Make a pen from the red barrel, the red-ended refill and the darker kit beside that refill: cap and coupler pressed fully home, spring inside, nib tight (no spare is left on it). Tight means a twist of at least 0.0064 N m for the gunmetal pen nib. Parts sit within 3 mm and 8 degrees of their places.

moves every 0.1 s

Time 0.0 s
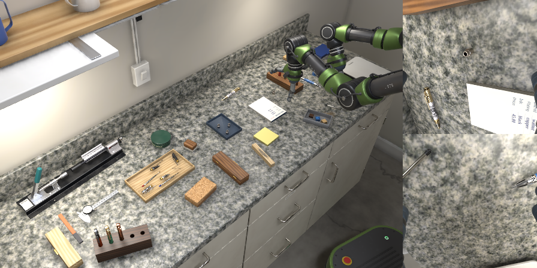C544 R646783625500600500453500588126t500425646i512574647m488574647e700700586 L590782620477588542542548423126t500575645i512426647m488426647e636727534

R503498498 L501499499
hold
hold
hold
hold
hold
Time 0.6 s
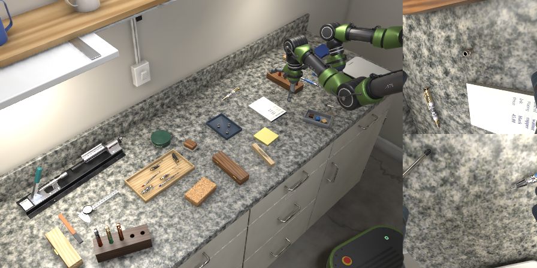C544 R646783625500600500453500588126t500425646i512574647m488574647e700698586 L589783620477588542542548423126t500575645i512426647m488426647e636727534

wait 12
R504498498t500501500i500499500m500499500 Lt500499500i500501500m500501500
R506498504500501503500t500509500i500491500m500491500 L501496500501502502500t500491500i500509500m500509500
R508498513499503506500t500512500i500488500m500488500 L500494501501505503500t500488500i500512500m500512500
R513497527498506511500t500511500i500489500m500489500 L499489502501510506500t500489500i500511500m500511500
R516497539498508515500t500510499i500490499m500490499 L498486503501515509500t500489500i500511500m500511500
R519496548498511519500t500511500i500489500m500489500 L499486502501519511500t500489500i500511500m500511500
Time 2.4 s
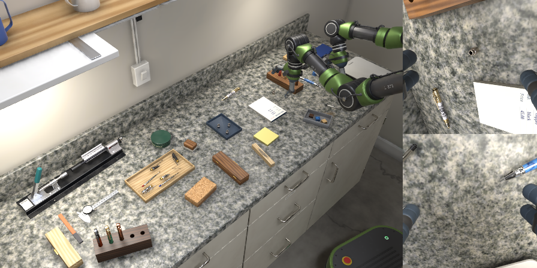C544 R648782632491600499457498590104t500439646i512560647m488560647e705701589 L589780621477586545533551420105t500561646i512440647m488440647e637728533

R519496550499512521500t500511500i500489500m500489500 L500487499500521512500t500489500i500511500m500511500
R518496546500513522500t500512500i500488500m500488500 L503491495497522512500t500489500i500511500m500511500
R516497539500513523500t500511497i500489496m500489496 L506495491495523511500t500489498i500511497m500511497
R514496529501513523500t500511493i500489492m500489492 L510499487493523510500t500489494i500511493m500511493
R514495520501513523500t500512486i500487485m500487485 L512501486491523510500t500488488i500512487m500512487
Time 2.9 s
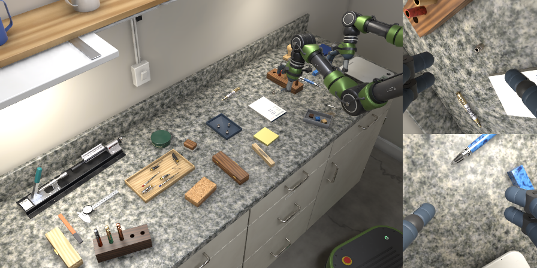C544 R653782648466594501473489596072t500455644i512543645m488543645e718708595 L589777620478584549503551414073t500546645i512456645m488456645e640732530

R515492511502513523500t500512486i500488487m500488487 L513501486490523509500t500488486i500512487m500512487
R518489504502513523500t500511491i500489492m500489492 L513499488490523509500t500489489i500511490m500511490
R523486498502512523500t500511496i500490497m500490497 L514496490490523508500t500490494i500510495m500510495
R527482494502512523500t500510499i500494499m500494499 L514492493490523507500t500490498i500509499m500509499
R531479493502512523500t500506499i500494499m500494499 L514489496490523507500t500494500i500505500m500505500
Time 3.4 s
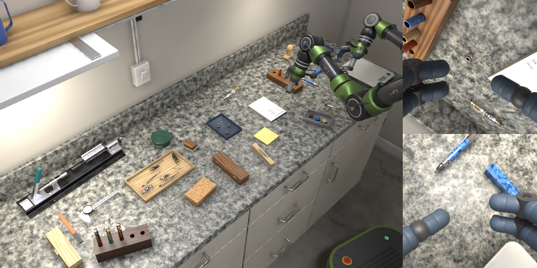C544 R660777652438578512496481598034t500474630i512525631m488525631e734728585 L595777615483588544468537413035t500527630i512475631m488475631e645735527

R534477493502513523500i500498499m500498499 L515487498490523506500t500497500i500501500m500501500
R536476494503513523500t500508496i500493498m500493498 L516486500489523505500t500495497i500504498m500504498
R538475495503513523500t500503499i500498500m500498500 L516485502488523505500t500498500i500502500m500502500
R538474494503514523500t500508496i500494498m500494498 L516486504487523504500t500495498i500504499m500504499
R538474493503514523500t500498502i500501501m500501501 L516487506486522503500t500492496i500506498m500506498
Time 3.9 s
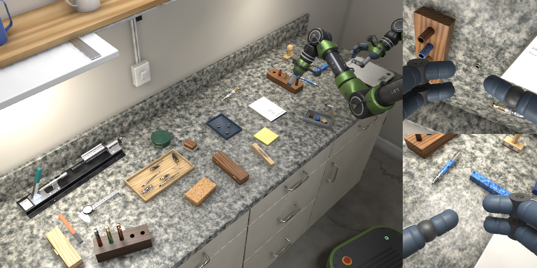C544 R673768650422556528519480596021t500481627i512519630m488519630e749742570 L601772615489593535439521423025t500521629i512479630m488479630e647734530

R537473490503514523500t500497502 L515488508486521502500t500501501i500500501m500500501
R536472487503513522500 L513487509485521500500i500498501m500498501
R535471484502513522500 L509486512484521499500
R534470482502513522500 L506484514483520498500
R535468481502514523500 L503482515483519498500
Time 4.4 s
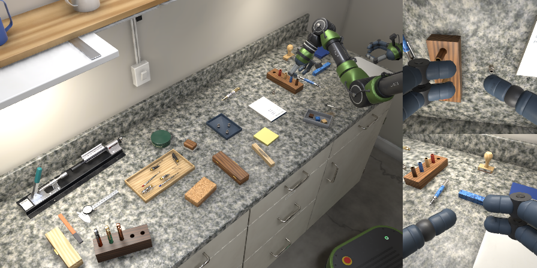C544 R687757646415530544542485590025t500479629i512520630m488520630e759749553 L606767619496598517420507441026t500522630i512479630m488479630e648727538

R536467481502514523500 L501480515484518498500
R537467482502514522500 L499482512487515498500
R536468484503514520500 L499485508491511498500
R531473487502512516500 L499490504
R523480491502509512500 L500494501498503499500
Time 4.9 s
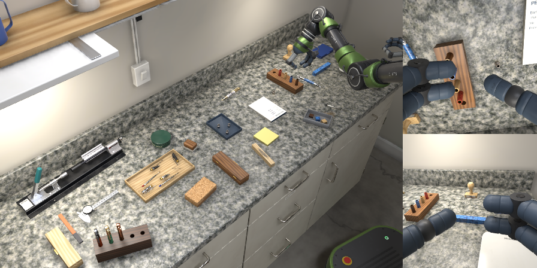C544 R701744640420506560560497580025t500479629i512520630m488520630e763752535 L606761624500600501410500456026t500522630i512479631m488479631e646717548

R514488494
R507494497
hold
hold
hold
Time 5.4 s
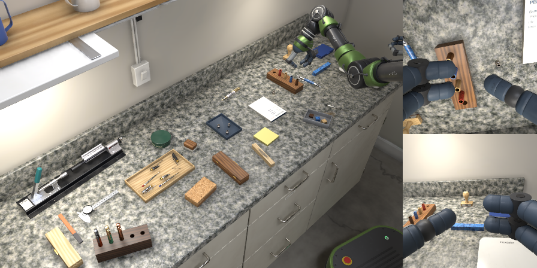C544 R704741639423500564564500577025t500479629i512520630m488520630e764752531 L606761624500600500410500457026t500522630i512479631m488479631e646716549

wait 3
R500499498 L500499498
hold
hold
R500499498 L500499498
B507499500
L500499498 B519497500
B531494500
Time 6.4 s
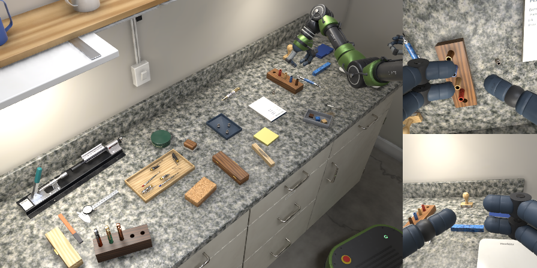C544 R704740640423500564564499577025t500479629i512520630m488520630e762752534 L605760625500600501410500457026t500522630i512479631m488479631e645716552

L498503504499500500500 B539492500
B543492499
B541492499
B534494500
B523496500
